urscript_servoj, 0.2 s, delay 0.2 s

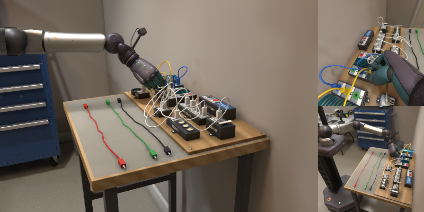R joints -66 98 -88 81 66 45 104, 693 133 887, 67 8 -74, 3 -100 -8, 0, tips 15 36 124, 16 58 125, 7 44 66, -10 42 58, -21 40 53. Torso joints 692. Base. Camera 265 -842 1190, 36 87 -34, 92 -39 -2
servoj([-1.1543, 1.7156, -1.5430, 1.4055, 1.1507, 0.7876, 1.8171])
rq_move(255)
set_thumb([0.015, 0.036, 0.124])
set_index([0.016, 0.058, 0.125])
set_middle([0.007, 0.044, 0.066])
set_ring([-0.010, 0.042, 0.058])
set_little([-0.021, 0.040, 0.053])
set_torso([0.692])
set_base([0.000, 0.000, 0.0000])

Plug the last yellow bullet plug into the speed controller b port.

servoj([-1.1559, 1.7061, -1.5352, 1.4140, 1.1597, 0.7832, 1.8057])
rq_move(227)
set_thumb([0.015, 0.029, 0.124])
set_index([0.015, 0.066, 0.125])
set_middle([0.006, 0.043, 0.074])
set_ring([-0.010, 0.041, 0.064])
set_little([-0.021, 0.039, 0.058])
set_base([0.000, 0.000, -0.0003])
